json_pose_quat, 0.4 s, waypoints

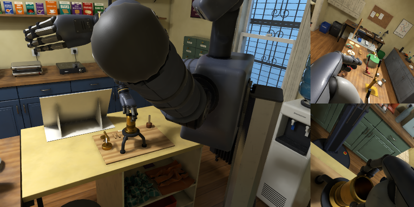R 510 -205 196, 0 1 -100, -85 53 1, 47, tips 15 15 124, 24 77 126, 7 77 126, -10 40 66, -21 39 60. L 435 309 680, 92 -14 -37, -18 -98 -9, 96, tips 15 12 123, 21 -106 124, 4 -106 125, -13 -107 122, -28 -104 102. Base. Camera -84 744 760, 39 -83 -39, -89 -45 4
{"right": {"position": [0.510, -0.205, 0.196], "rotation": [0.002, -0.483, 0.876, 0.006], "gripper": 0.047, "thumb": [0.015, 0.015, 0.124], "index": [0.024, 0.077, 0.126], "middle": [0.007, 0.077, 0.126], "ring": [-0.010, 0.040, 0.066], "little": [-0.021, 0.039, 0.060]}, "left": {"position": [0.435, 0.309, 0.680], "rotation": [0.016, 0.822, -0.101, 0.560], "gripper": 0.096, "thumb": [0.015, 0.012, 0.123], "index": [0.021, -0.106, 0.124], "middle": [0.004, -0.106, 0.125], "ring": [-0.013, -0.107, 0.122], "little": [-0.028, -0.104, 0.102]}, "base": [0.000, 0.000, 0.000]}

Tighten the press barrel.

{"right": {"position": [0.511, -0.206, 0.196], "rotation": [-0.002, -0.516, 0.856, -0.001], "gripper": 0.026, "thumb": [0.017, 0.044, 0.118], "index": [0.023, 0.063, 0.123], "middle": [0.006, 0.064, 0.121], "ring": [-0.010, 0.040, 0.063], "little": [-0.020, 0.039, 0.057]}, "left": {"position": [0.435, 0.308, 0.681], "rotation": [0.016, 0.822, -0.102, 0.560]}}
